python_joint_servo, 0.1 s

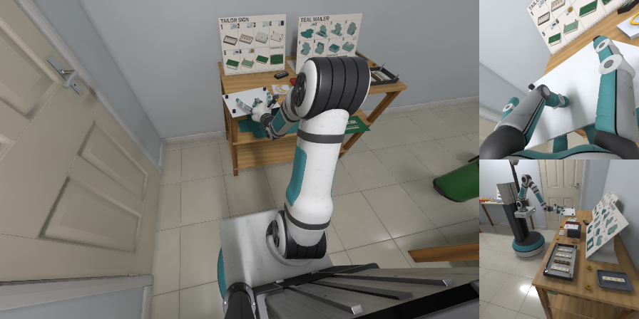R joints 11 25 126 157 57 12, 716 -46 838, 99 14 -10, -10 0 -99, 33, tips 0 14 128, 86 -28 146, 14 26 156, -12 27 156, -85 -28 147. Torso joints 429. Base. Head -11 55. Camera 13 172 1364, 56 -11 -82, -20 -98 0
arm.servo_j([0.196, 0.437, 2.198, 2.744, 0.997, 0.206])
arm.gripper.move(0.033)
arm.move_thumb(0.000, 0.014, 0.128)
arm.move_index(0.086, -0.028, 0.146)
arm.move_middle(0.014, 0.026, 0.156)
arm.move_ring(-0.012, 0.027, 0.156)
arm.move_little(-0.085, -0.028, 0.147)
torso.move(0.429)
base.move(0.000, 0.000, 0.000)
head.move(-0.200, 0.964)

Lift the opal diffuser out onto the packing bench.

arm.servo_j([0.202, 0.465, 2.193, 2.733, 1.021, 0.202])
arm.gripper.move(0.018)
arm.move_thumb(0.000, 0.020, 0.121)
arm.move_middle(0.013, 0.018, 0.155)
arm.move_ring(-0.012, 0.020, 0.155)
arm.move_little(-0.086, -0.028, 0.146)
